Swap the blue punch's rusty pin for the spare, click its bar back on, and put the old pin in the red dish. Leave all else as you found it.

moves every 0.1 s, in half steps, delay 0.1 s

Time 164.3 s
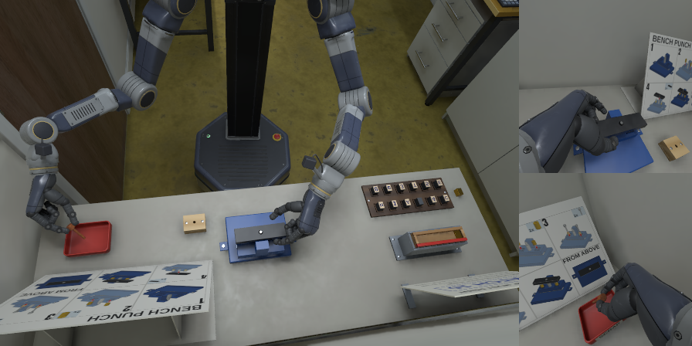C562 R398702319560565454439500421004t516532624i516558625m507546563r490543556l478542551e424696424 L527698317427568491487500599031t515485624i515422626m506456574r490460566l479461560e590691416

L500512503t500496500i500506500
Lt500496500i500506500
Lt500496500i500506500
Lt500496500i500501500
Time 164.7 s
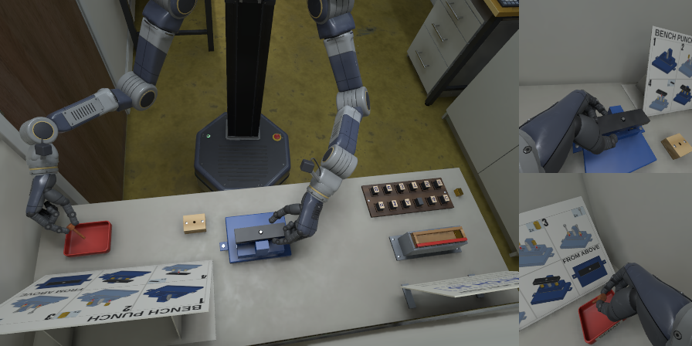C562 R398702319560565454439500421004t516532624i516558625m507546563r490543556l478542551e424696424 L527701317427568491487500599023t515481624i515428626m506456574r490460566l479461560e590692417

Lt500496500
R503500503 Lt500496500
R504512504501500501500 Lt501479494i503525492m500500499r500500498l500500499
R504526504503500503500 Lt505459482i508545478m500500497r500500497l500500497
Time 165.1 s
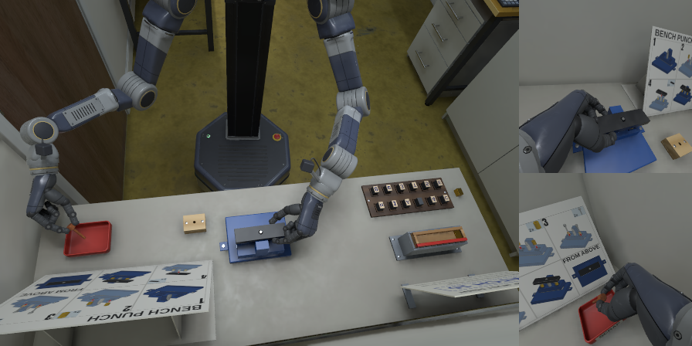C562 R398702319560565454439500421004t516532624i516558625m507546563r490543556l478542551e424696424 L527701317427568491487500599019t515477625i515429626m506456574r490460566l479461560e590692417

R504530504 L501496501t508446467i512555462r500500497
R504526504 L503494503m500500497r500500497l501500497
R503522503 L504492501t508447467i513555462m500500497r500500497
R501522501 L506490497t508450469m500500497r500500497l501499498
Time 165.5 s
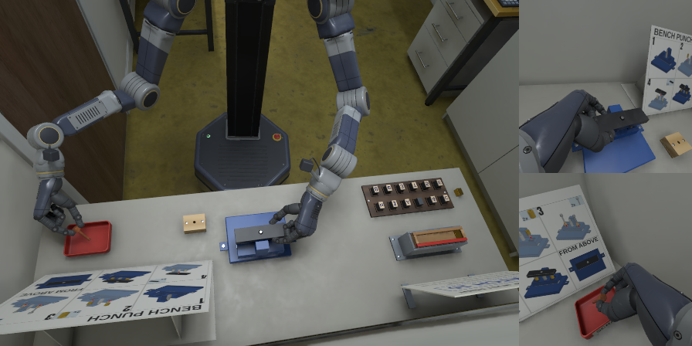C562 R399709320560566455439500421004t516532624i516558625m507546563r490543556l478542551e426698426 L526701318427568491488499599015t515472623i514428624m506456570r490460562l479461556e590692418

R501522501 L505490494497498500500t508452470i513559462m500500497r500500497l500499498
R501520501 L507490495
L507490495m500500497r500499497l500500498
R501502501
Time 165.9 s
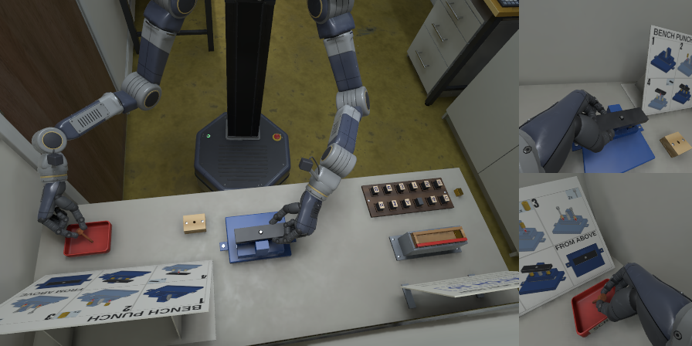C562 R398713320560566455439500421004t516532624i516558625m507546563r490543556l478542551e427698426 L526701318428568491487499599014t514471623i514427624m506456567r490460559l479460554e590692418

Lm500500497l500499498
hold
Lm500499498r500499499
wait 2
R500498500 Lr499499499l500499499
hold
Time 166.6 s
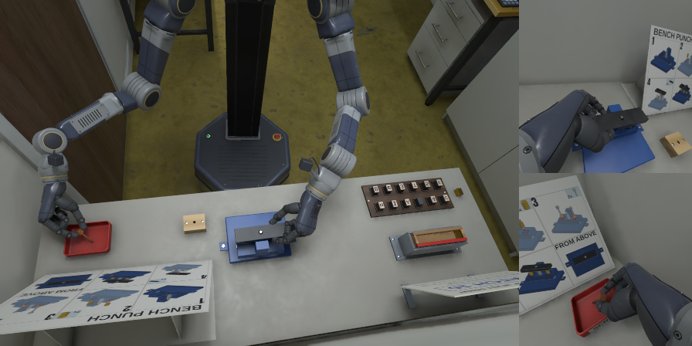C562 R398713319560566455439500421004t516532624i516558625m507546563r490543556l478542551e427698426 L526701318428568491487499599015t514471623i514427624m506455563r490458557l478459551e590692418

hold
hold
R501500501t501506499i501494499 L507494495t504472489i506535488
R501502501t500501500i500499500 L507496495t500501500i500501500
Rt500498500i500501500e493500505 L507498495t500501500i500498500
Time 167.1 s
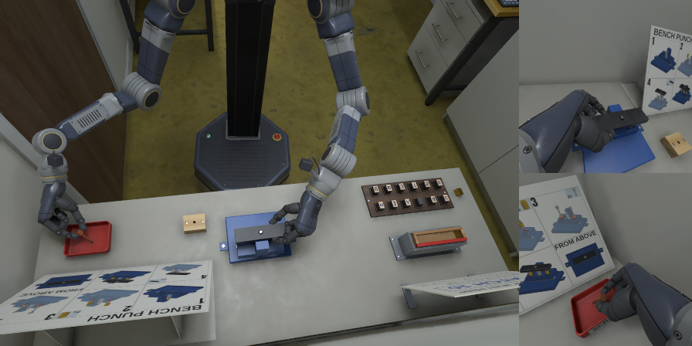C562 R398714319560566455439500421005t516532624i516559626m507546563r490543556l478542551e427698426 L526701318427568491487500599016t515473623i515428624m506455563r490458556l478458551e590693418

R500496503t500497499i500502499 L504494498t499500499i499496499
R500480503t500496499i499504499 L510478501t500500499i500495500
R502464504t500493500i499510500m500500502r500499502l500499501 L516460504t500508500i500491501m500501503r500501502l500501501
R502454507t500485501i499517501m500498506r500497503l501497503 L522452509t501520500i500483501m500501507r500502506l501502505e520482494
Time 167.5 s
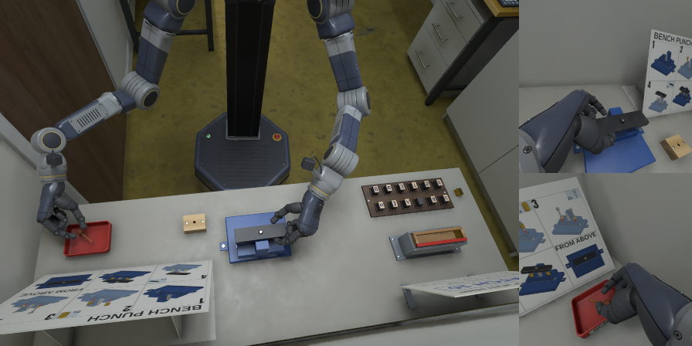C562 R398711319560566455439500421011t516528624i516562625m507546563r490543556l478542551e426698427 L528698317427568490487500599022t514477623i514423624m506455563r490458556l478458551e590692417

R500450511t500485501i500518501m500499504r500498506l500498505 L528452520t500519501m500501508r500500505l500501504
R498444523i500512500m499499508r500499504l500499503 L545454539t501511500i501493500m500500506r500500503l501502504
R497438535l500500502 L560454556t500503500i501501500m500500505r500500502l501501504
R496436543m500500505r500500502l501500502 L565456562r500500502l501501504
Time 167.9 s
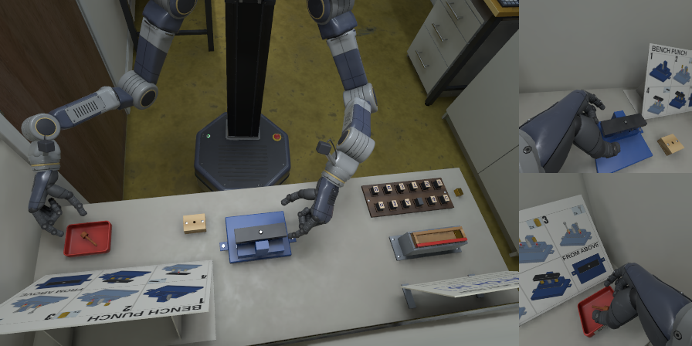C562 R398700323559566455439500421035t515513625i515581626m506544571r490540561l478539555e424697426 L536688323428568490486500599048t515496624i515409625m506457571r490459561l478461556e595690419

R496442545m500500502 L562462560r500500502
R497458535r500500502 L549472545r500500502
R497474524m500500501r500500502l500500502 L532484530r500500502
R498486511r500500502 L516492515
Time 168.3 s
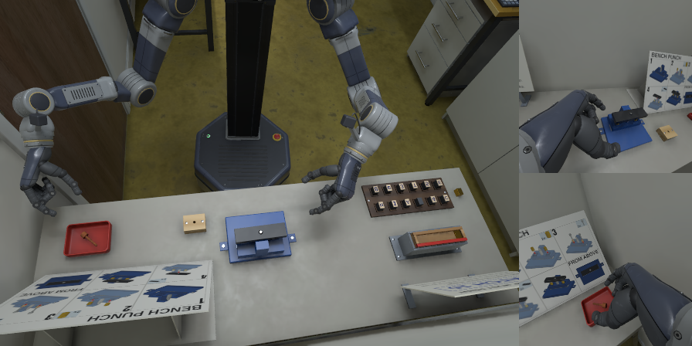C562 R397690331559566454439500421036t515512625i515582626m506544574r490540564l479539557e423697428 L547681334428568489486501599047t515496624i515411625m506457574r490459564l479461559e600692427

Rr500500502l500500502 Lr500501501
R501498501 Lr500501501
hold
hold
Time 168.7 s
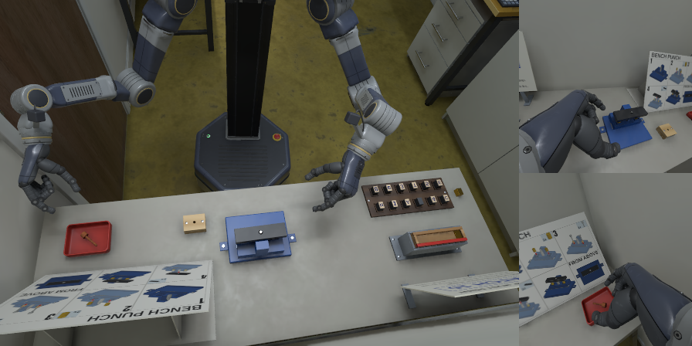C562 R397689332560566455439500421036t515512625i515582626m506544574r490540566l479539560e422697428 L548680335428568490487500599047t515496624i515411625m506457574r490460566l479461559e601693428

hold
hold
hold
hold
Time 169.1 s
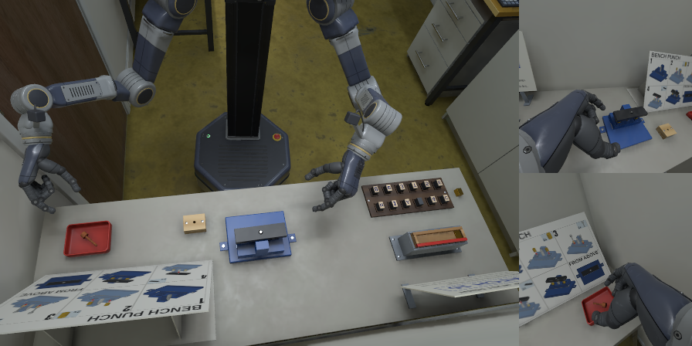C562 R397689332560566455439500421036t515512625i515582626m506544574r490540566l479539560e422697428 L548680335428568490487500599047t515496624i515411625m506457574r490460566l479461559e601693428

hold
hold
hold
hold
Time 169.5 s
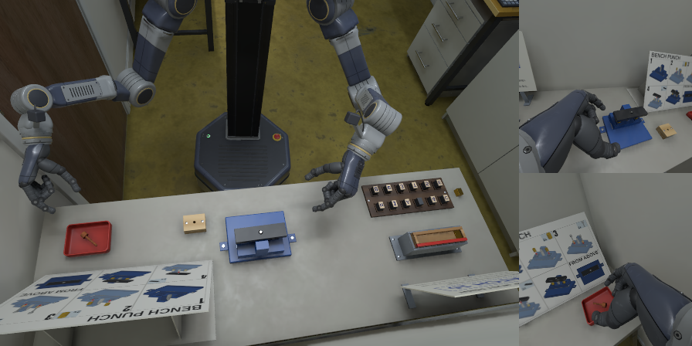C562 R397689332560566455439500421036t515512625i515582626m506544574r490540566l479539560e422697428 L548680335428568490487500599047t515496624i515411625m506457574r490460566l479461559e601693428

done
